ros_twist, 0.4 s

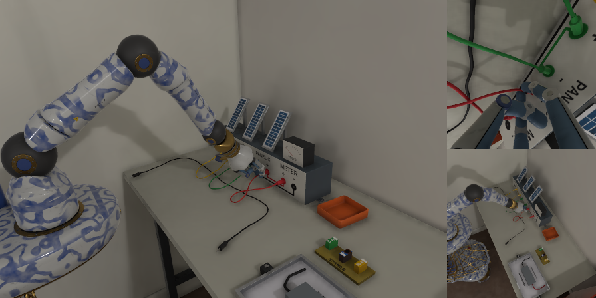R 693 -19 46, 63 0 -78, 78 -2 63, 15, tips 0 28 100, 8 4 147, -9 4 148. Base. Camera 101 -825 579, 46 80 -40, 85 -52 -7

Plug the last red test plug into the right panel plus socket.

twist: {linear: {x: 0.038, y: -0.001, z: 0.003}, angular: {x: 0.00, y: 0.00, z: 0.00}}
gripper: {position: 0.000}
thumb: {thumb_x: 0.000, thumb_y: 0.000, thumb_z: 0.003}
index: {index_x: 0.010, index_y: 0.005, index_z: 0.006}
middle: {middle_x: -0.013, middle_y: 0.009, middle_z: 0.009}
cmd_vel: {linear: {x: -0.001, y: 0.000}, angular: {z: 0.000}}
